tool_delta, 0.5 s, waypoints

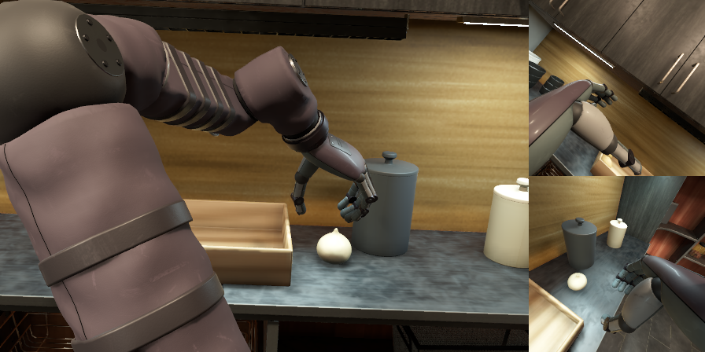R 105 267 771, -6 93 35, 98 -1 19, 54, tips 15 7 139, 21 76 141, 3 76 140, -12 77 136, -27 80 121. L -390 121 563, 65 3 76, 71 34 -62, 114, tips 15 24 137, 21 -109 141, 4 -109 141, -13 -110 136, -28 -111 118. Camera 433, 1 28 96, 100 -4 0

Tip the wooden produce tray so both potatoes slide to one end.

R485504492500499500501t500499500i500500500m500500500r500500500l500499500 L500500500500500500500
